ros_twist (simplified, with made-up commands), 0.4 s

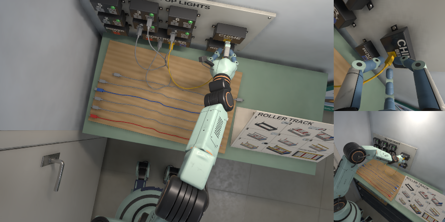R 688 -159 1121, 88 -8 -47, 22 -81 54, 26, tips 0 -21 147, 18 10 146, -18 11 146. Base. Camera 347 27 2015, 8 -1 -100, 17 -98 2

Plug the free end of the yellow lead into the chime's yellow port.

twist: {linear: {x: -0.005, y: 0.000, z: -0.001}, angular: {x: -0.06, y: 0.04, z: 0.03}}
gripper: {position: 0.026}
thumb: {thumb_x: 0.000, thumb_y: 0.000, thumb_z: 0.000}
index: {index_x: 0.000, index_y: 0.000, index_z: 0.000}
middle: {middle_x: 0.000, middle_y: 0.000, middle_z: 0.000}
cmd_vel: {linear: {x: 0.000, y: 0.000}, angular: {z: 0.000}}
